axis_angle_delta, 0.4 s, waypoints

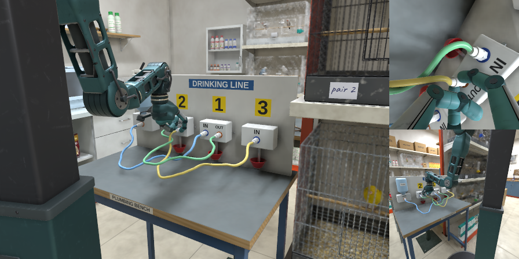R 521 -94 986, 62 -22 -75, 71 -26 66, 22, tips 0 30 107, 13 8 150, -12 7 150. Base. Camera -443 -371 1236, 95 21 -24, 21 -98 -2

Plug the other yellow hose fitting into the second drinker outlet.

position: -0.4 0.2 0.1; rotation: -0.24 -0.95 -0.19 1.3; gripper: 0.7; thumb: 0.0 0.0 0.0; index: -2.3 -1.4 -1.5; middle: 2.2 -1.2 -1.4
base: 0.1 0.0 0.0
